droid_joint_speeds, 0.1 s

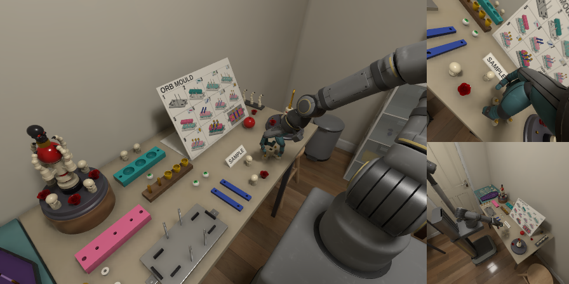R joints 104 37 62 129 -28 17 -32, 348 -202 889, -15 -1 -99, 98 11 -16, 28, tips 13 12 104, 13 67 105, 6 36 62. Torso joints 580. Base. Camera 141 362 1400, 50 -59 -64, -76 -65 0

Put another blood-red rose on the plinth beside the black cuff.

[0.14, 0.38, -0.08, 0.13, -0.20, -0.25, -0.33, 0.65, 0.000, 0.000, 0.000, 0.000, 0.000, 0.000, 0.000, 0.000, 0.000, 0.000, 0.000, 0.000, 0.00]
